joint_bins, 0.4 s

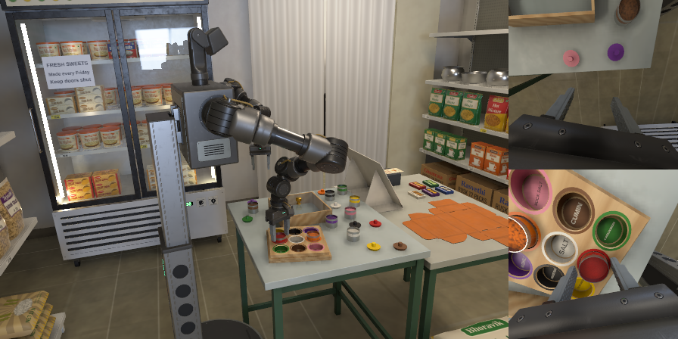R joints 69 17 -123 121 -65 -37 80, 286 -155 55, 0 0 -100, -93 -37 0, 61. L joints 94 56 -123 121 -62 -13 -140, 395 373 171, 0 0 -100, -94 35 0, 67. Torso joints 924. Camera -198 -1420 786, 28 91 -31, 95 -31 -5

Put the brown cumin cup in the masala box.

153 163 130 149 131 142 109 186 101 96 128 150 132 92 183 156 128
